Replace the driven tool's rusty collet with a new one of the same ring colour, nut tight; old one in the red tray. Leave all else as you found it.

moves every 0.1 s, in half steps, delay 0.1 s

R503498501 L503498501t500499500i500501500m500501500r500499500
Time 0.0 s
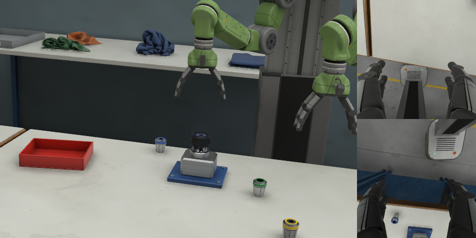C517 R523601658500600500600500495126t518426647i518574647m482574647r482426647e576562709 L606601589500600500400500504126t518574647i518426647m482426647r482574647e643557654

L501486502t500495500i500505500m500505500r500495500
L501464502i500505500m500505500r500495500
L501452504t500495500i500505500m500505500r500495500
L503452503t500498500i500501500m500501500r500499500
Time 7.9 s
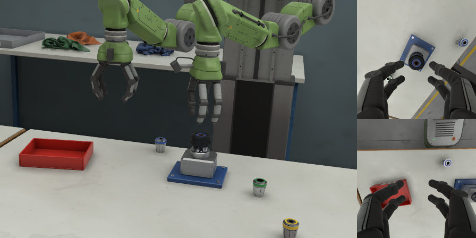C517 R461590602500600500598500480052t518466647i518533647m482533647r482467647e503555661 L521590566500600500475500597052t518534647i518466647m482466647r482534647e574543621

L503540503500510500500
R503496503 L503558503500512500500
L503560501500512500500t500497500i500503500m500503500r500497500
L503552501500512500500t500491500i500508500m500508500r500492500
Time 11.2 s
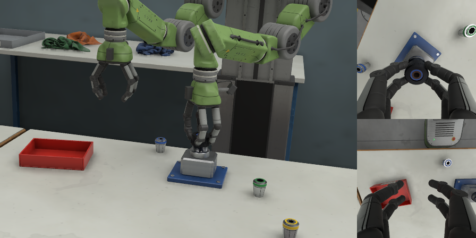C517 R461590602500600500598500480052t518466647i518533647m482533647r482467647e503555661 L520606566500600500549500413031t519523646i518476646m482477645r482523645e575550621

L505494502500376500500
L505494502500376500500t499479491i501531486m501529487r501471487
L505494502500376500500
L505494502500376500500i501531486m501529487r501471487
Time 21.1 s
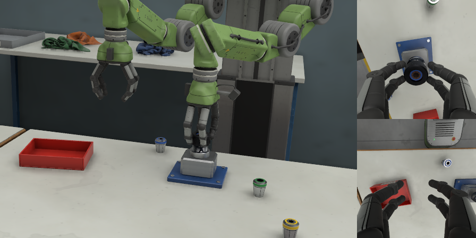C517 R461590602500600500598500480052t518466647i518533647m482533647r482467647e503555661 L521606566501600500452500412045t518531647i518469647m482469647r482530646e575548621

L503498503501624502500
L503498501501624502500
L503498501500624500500
L503498501500626500500
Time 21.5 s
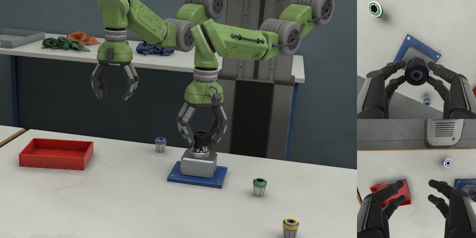C517 R461590602500600500598500480052t518466647i518533647m482533647r482467647e503555661 L521606566500600500402500481045t518531647i518469647m482469647r482530646e575547621

L503498503500626500500
L503498501500624500500
L503498501500624500500
L503498501501624502500
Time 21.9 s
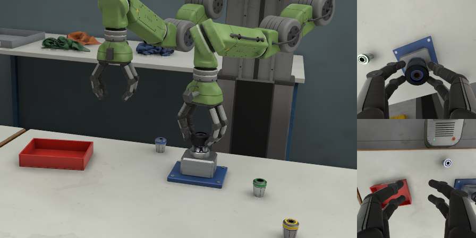C517 R461590602500600500598500480052t518466647i518533647m482533647r482467647e503555661 L521606566501600500423501564045t518531647i518469647m482469647r482530646e575545621

L503498503501618502500t500497500i500503500m500503500r500498500
L503498503500586500500t500495500i500505500m500505500r500496500
L503498503500548500500t500495500i500505500m500505500r500496500
Lt500495500i500505500m500505500r500496500
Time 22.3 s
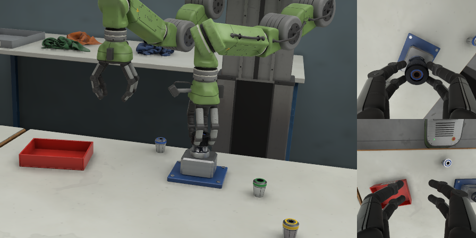C517 R461590602500600500598500480052t518466647i518533647m482533647r482467647e503555661 L521606566501600500484500599039t518527647i518472647m482472647r482528646e575543621

L503498501500494500500t500501500i500504500m500504500r500496500
L503498501500448500500t500495498i500508498m500507498r500494499
L503498501500402500500t500486495i500519494m500518494r500483495
L503498501500378500500t500484495i500519493m500519493r500481494
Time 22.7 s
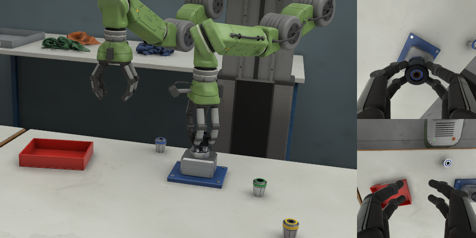C517 R461590602500600500598500480052t518466647i518533647m482533647r482467647e503555661 L521606566501600500465500594034t518526646i518476647m482476646r482525646e575543621

L503496501498374501500t500484495i500520493m500520493r500480493
L503496501498374501500t500484495i500521492m500520493r500479493
L503496501500374500500t500484494i500522491m500521492r500478492
L503496501500372500500t500485495i500521492m500520493r500480493
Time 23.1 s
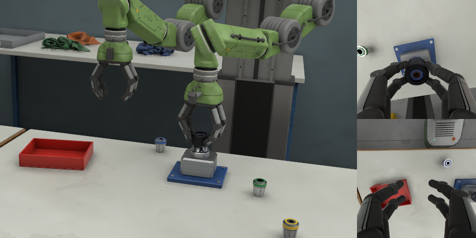C517 R461590602500600500598500480052t518466647i518533647m482533647r482467647e503555661 L521606566500600500405500532032t519524646i518476646m482477646r482524646e575546621

L503496501499374498500i500520493m500519494r500481494
L503494501499374498500t499486496m500518494r500482494
L502494499500374500500t499487496i500519494
L503494501498374501500i500518494m500517494r500483494
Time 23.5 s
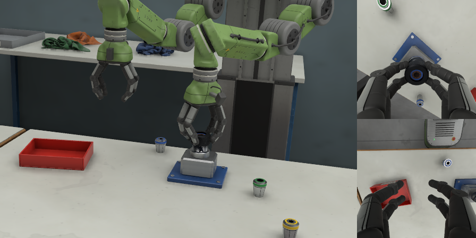C517 R461590602500600500598500480052t518466647i518533647m482533647r482467647e503555661 L520606566500600501416501446031t519524646i518476646m482477646r482524646e575547621

L503494501497374499500t500488496
L503494501499372498500i500517494m500516495r500484495
L503494501500372500500t500489496r500485495
L504494500500374500500i500516494m500515495
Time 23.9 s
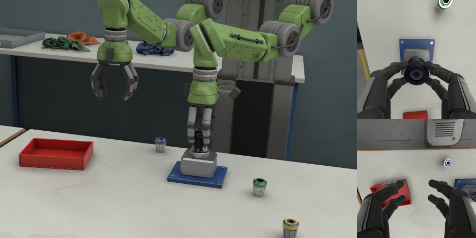C517 R461590602500600500598500480052t518466647i518533647m482533647r482467647e503555661 L520605566501600500490500400032t519524646i518476646m482476646r482524646e575548621

L504494500500374500500
L504494500500374500500t499489497
L503494501500372500500
L503494501500372500500i500518494m500516495
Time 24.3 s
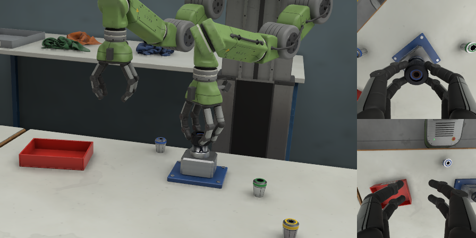C517 R461590602500600500598500480052t518466647i518533647m482533647r482467647e503555661 L520605566500600500572500430032t519524646i518476646m482476646r482524646e575549621

L503494501500374500500
L503494501500374500500i501516494
L503492501500374500500
L503492501500374500500t500490497i501516495m501515496r501487496
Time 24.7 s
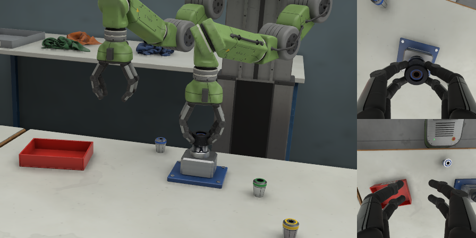C517 R461590602500600500598500480052t518466647i518533647m482533647r482467647e503555661 L520605566500600500599500512032t519524646i518476646m482476646r482524646e575550621

L503492501500374500500i501515495m501514496r501487496
L503492501498374501500i501515495m501514496r501487496
L503492501498380501500t499490497i501515495m501514496r501487496
L503492501500422500500m501513496r501487496
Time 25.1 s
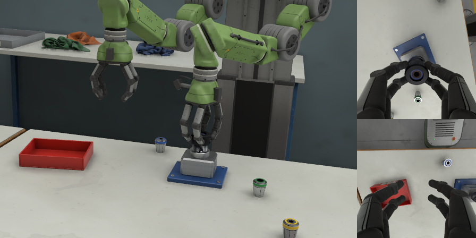C517 R461590602500600500598500480052t518466647i518533647m482533647r482467647e503555661 L521605566500600500553500585032t519524646i518476646m482476646r482524646e575551621

hold
Li501514496m501513496r501487496
L503494501498500501500
hold
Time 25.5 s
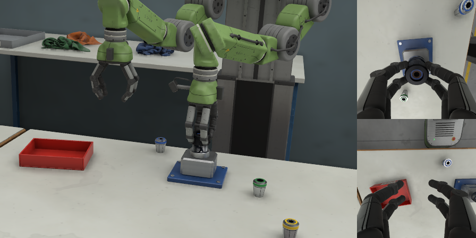C517 R461590602500600500598500480052t518466647i518533647m482533647r482467647e503555661 L520605566501600501531499595032t519524646i518476646m482476646r482524646e575551621

hold
Lt500493498i501510497m501509497r501491497
L503496501t500498499i500503499m500503499r500497499
L503498501t500501500i500499500m500499500r500501500
L503500501500508500500t500501500r500501500
L503500503500548500500t500501500i500498500m500498500r500501500
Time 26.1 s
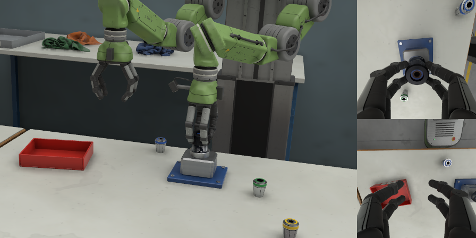C517 R461590602500600500598500480052t518466647i518533647m482533647r482467647e503555661 L520605566500600500531500595034t519526647i518476647m482476646r482526646e575551621

L503500503500594500500t500502500i500497500m500497500r500501500
L505500502502620499500t500504500i500495500m500494500r500503500
L505500502502624499500t499504500r500504500
L503498503500624500500i500497500r500503500
